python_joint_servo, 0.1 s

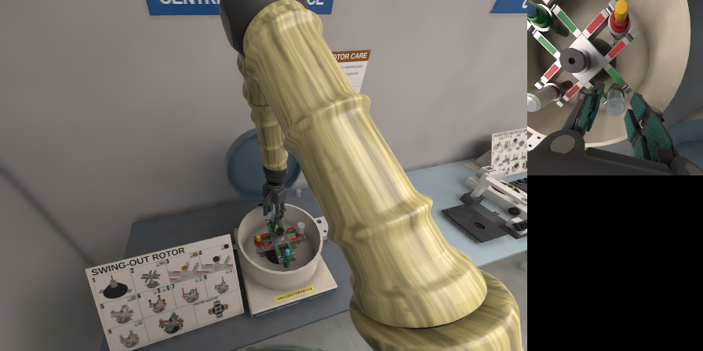R joints 131 -11 -10 111 -142 25 -154, 684 -236 196, 0 1 -100, 86 50 0, 45. Torso joints 774. Base. Camera 133 -26 855, 75 -23 -62, -29 -96 0
arm.servo_j([2.287, -0.188, -0.179, 1.945, -2.482, 0.438, -2.687])
arm.gripper.move(0.045)
torso.move(0.774)
base.move(0.000, 0.000, 0.000)

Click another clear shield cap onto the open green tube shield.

arm.servo_j([2.291, -0.190, -0.180, 1.946, -2.483, 0.442, -2.686])
arm.gripper.move(0.049)
